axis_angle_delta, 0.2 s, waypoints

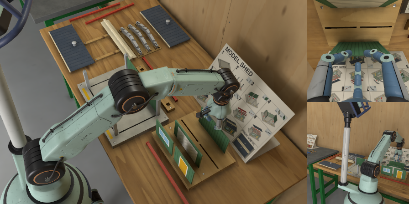R 617 -87 140, 4 1 -100, 50 87 3, 34, tips 0 -25 147, 22 13 147, -21 13 147. Base. Camera 60 -569 1218, 29 51 -81, 87 -49 0

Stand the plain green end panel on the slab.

position: 0.0 0.2 -1.4; gripper: 3.4; thumb: 0.0 0.0 0.0; index: 0.0 0.0 0.0; middle: 0.0 -0.1 0.0
base: 0.0 0.0 0.0
